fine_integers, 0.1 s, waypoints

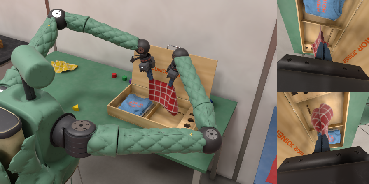R 759 -332 281, 8 24 -97, -100 -4 -9, 2. L 754 -201 281, 9 -24 -97, 100 4 8, 2. Base. Camera -529 -908 1172, 70 44 -56, 53 -85 0
75941,-33244,28119,-21047,20020,1653,198,75407,-20083,28094,20235,20773,-1621,210,0,0,0

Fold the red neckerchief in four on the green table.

75946,-33208,29255,-20944,20164,1635,488,75438,-20001,29203,20357,20701,-1641,443,1,63,1
